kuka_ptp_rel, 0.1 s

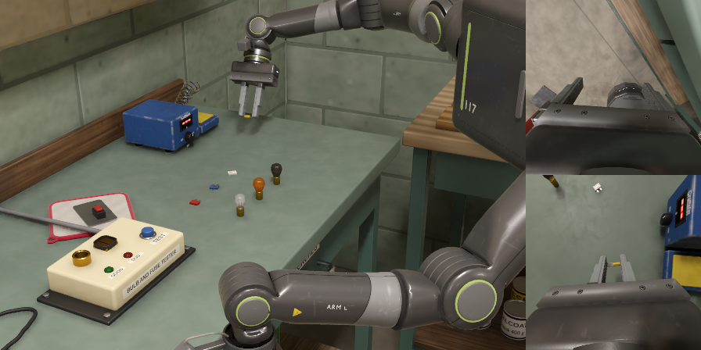R joints -11 83 67 121 -74 -88, 386 -639 972, 31 42 -85, 81 -59 0, 24. L joints 44 9 58 11 -101 6, 640 235 852, 0 0 -100, 0 -100 0, 110. Torso joints 755. Camera 837 961 1576, -26 -87 -42, -95 30 -2

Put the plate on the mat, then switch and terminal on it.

R: PTP_REL {A1 2.66, A2 -1.58, A3 2.59, A4 -4.15, A5 1.66, A6 7.27}
R: GRIP(0.4)
L: PTP_REL {A1 -0.02, A2 -0.01, A3 0.05, A4 0.00, A5 -0.02, A6 0.00}
